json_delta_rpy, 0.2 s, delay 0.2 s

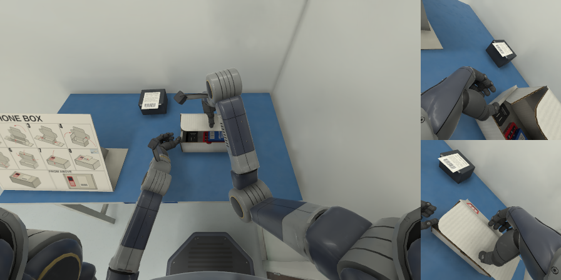R 527 5 985, -4 -1 -100, 98 20 -4, 59, tips 15 10 124, 21 83 125, 4 83 125, -12 84 122, -27 85 110. L 505 143 890, 77 -52 -36, -47 -85 22, 22, tips 15 -28 124, 21 -65 125, 4 -65 125, -12 -66 122, -28 -68 109. Base. Head 0 55. Camera 105 1 1445, 57 0 -82, 0 -100 0

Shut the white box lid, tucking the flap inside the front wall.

{"right": {"position": {"x": -0.4, "y": -0.2, "z": -13.5}, "rotation": {"roll": 2.2, "pitch": -7.0, "yaw": 0.1}, "grip": 0.66, "thumb": {"thumb_x": -0.2, "thumb_y": -0.9, "thumb_z": 0.5}, "index": {"index_x": -0.1, "index_y": 0.4, "index_z": 0.0}, "ring": {"ring_x": 0.0, "ring_y": 0.1, "ring_z": 0.0}, "little": {"little_x": 0.0, "little_y": 1.0, "little_z": 0.0}}, "left": {"position": {"x": 0.4, "y": -1.1, "z": -2.2}}}
